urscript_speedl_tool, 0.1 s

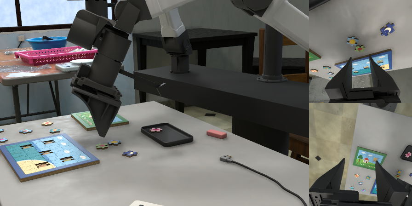R -118 143 1122, -2 100 2, 58 3 -81, 75. L -118 265 832, -43 90 -10, 22 0 -97, 42. Camera 1108, -1 25 97, 100 3 0

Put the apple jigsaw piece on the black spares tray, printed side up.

speedl(in_tool([0.000, 0.000, 0.000, 0.00, 0.00, 0.00]), a=5) # right
rq_move(0) # right
speedl(in_tool([0.030, -0.001, 0.080, 0.00, 0.02, -0.03]), a=5) # left
rq_move(112) # left
